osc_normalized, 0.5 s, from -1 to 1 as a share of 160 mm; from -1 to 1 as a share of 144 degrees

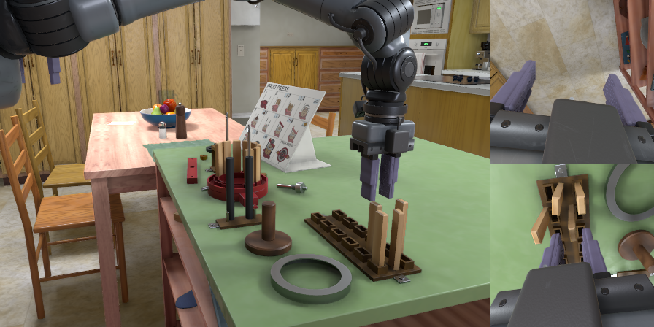R 119 -783 136, 0 1 -100, -55 84 1, 27. L 387 63 298, 0 0 -100, 0 -100 0, 94. Base. Camera -613 -698 380, 94 19 -27, 20 -98 0

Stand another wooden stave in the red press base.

[-0.003, 0.000, -0.203, 0.000, 0.000, -0.007, 0.42, 0.000, 0.000, 0.000, 0.000, 0.000, 0.000, -1.00, 0.000, 0.000, 0.000]
